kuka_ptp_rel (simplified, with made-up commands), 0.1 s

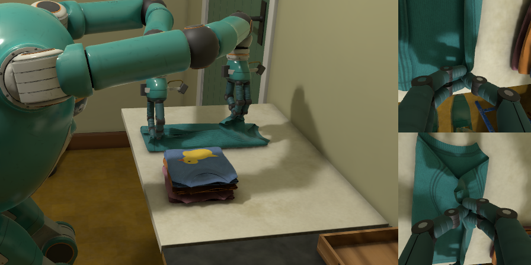R joints 128 26 -87 60 -81 95 -43, 581 12 863, 0 -18 -98, 23 -96 17, 0, tips 0 -3 142, 12 5 144, -12 6 145. L joints 113 50 -75 128 -94 72 15, 363 -17 824, 1 -28 -96, 2 -96 28, 0, tips 0 6 143, 12 -5 144, -12 -6 144. Torso joints 354. Base. Camera 135 -1285 1418, 24 88 -41, 97 -23 6

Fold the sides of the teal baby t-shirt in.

R: PTP_REL {A1 -0.19, A2 -1.34, A3 -0.15, A4 -1.78, A5 -0.12, A6 0.21, A7 -2.09}
L: PTP_REL {A1 -0.67, A2 0.80, A3 0.11, A4 0.53, A5 -0.44, A6 -0.72, A7 -0.35}
